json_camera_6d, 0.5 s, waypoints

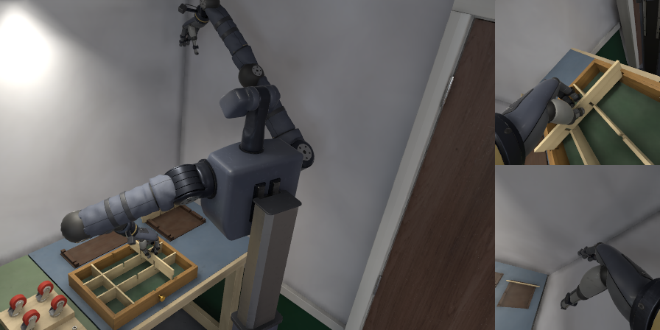R -232 -467 1768, -12 87 49, -57 -46 68, 96, tips 15 -12 123, 21 106 124, 4 106 125, -13 107 122, -28 104 102. L -383 353 1751, -3 86 51, -85 24 -46, 0, tips 16 -42 124, 22 -59 126, 2 -54 124, -9 -33 67, -20 -33 62. Base. Camera 1301, 12 -86 -49
{"right": {"position": [-0.232, -0.467, 1.768], "rotation": [-0.811, 0.196, -0.552, -0.573, -0.462, 0.677], "gripper": 0.096, "thumb": [0.015, -0.012, 0.123], "index": [0.021, 0.106, 0.124], "middle": [0.004, 0.106, 0.125], "ring": [-0.013, 0.107, 0.122], "little": [-0.028, 0.104, 0.102]}, "left": {"position": [-0.383, 0.353, 1.751], "rotation": [0.519, 0.447, -0.728, -0.854, 0.245, -0.459], "gripper": 0.000, "thumb": [0.016, -0.042, 0.124], "index": [0.022, -0.059, 0.126], "middle": [0.002, -0.054, 0.124], "ring": [-0.009, -0.033, 0.067], "little": [-0.020, -0.033, 0.062]}, "base": [0.000, 0.000, 0.000]}

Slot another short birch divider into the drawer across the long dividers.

{"right": {"position": [-0.232, -0.467, 1.768], "rotation": [-0.810, 0.196, -0.552, -0.573, -0.462, 0.677], "gripper": 0.096, "thumb": [0.015, -0.012, 0.123], "index": [0.021, 0.106, 0.124], "middle": [0.004, 0.106, 0.125], "ring": [-0.013, 0.107, 0.122], "little": [-0.028, 0.104, 0.102]}, "left": {"position": [-0.384, 0.360, 1.756], "rotation": [0.518, 0.457, -0.723, -0.855, 0.249, -0.455], "gripper": 0.000, "thumb": [0.016, -0.065, 0.113], "index": [0.021, -0.049, 0.122], "middle": [0.005, -0.043, 0.118], "ring": [-0.009, -0.033, 0.067], "little": [-0.019, -0.033, 0.062]}, "base": [0.000, 0.000, 0.000]}
